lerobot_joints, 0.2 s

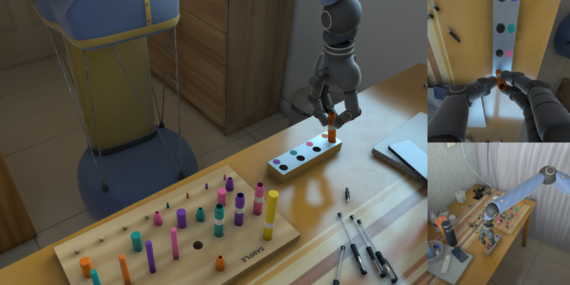R joints 108 -1 -114 74 -63 22 -14, 854 212 103, 4 13 -99, -100 -4 -5, 4, tips 0 -14 175, 15 13 177, -15 13 177. Torso joints 551. Base. Camera 1369 -463 686, -65 42 -64, 54 84 0
{"j1.pos": 107.6, "j2.pos": -0.9, "j3.pos": -113.7, "j4.pos": 74.2, "j5.pos": -63.0, "j6.pos": 22.3, "j7.pos": -14.1, "grip.pos": 3, "thumb_x.pos": 0.0, "thumb_y.pos": -13.6, "thumb_z.pos": 175.2, "index_x.pos": 15.2, "index_y.pos": 12.8, "index_z.pos": 177.1, "middle_x.pos": -15.2, "middle_y.pos": 12.7, "middle_z.pos": 177.0, "t1.pos": 551.3, "forward.pos": 0.0, "left.pos": 0.0, "turn_left.pos": 0.0}

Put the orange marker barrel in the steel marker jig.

{"j1.pos": 107.7, "j2.pos": -4.9, "j3.pos": -115.7, "j4.pos": 68.1, "j5.pos": -66.5, "j6.pos": 27.5, "j7.pos": -16.9, "grip.pos": 0, "thumb_x.pos": 0.0, "thumb_y.pos": 5.4, "thumb_z.pos": 166.2, "index_x.pos": 15.2, "index_y.pos": -3.2, "index_z.pos": 170.0, "middle_x.pos": -15.2, "middle_y.pos": -3.3, "middle_z.pos": 170.0, "t1.pos": 551.3, "forward.pos": 0.0, "left.pos": -0.2, "turn_left.pos": -0.1}
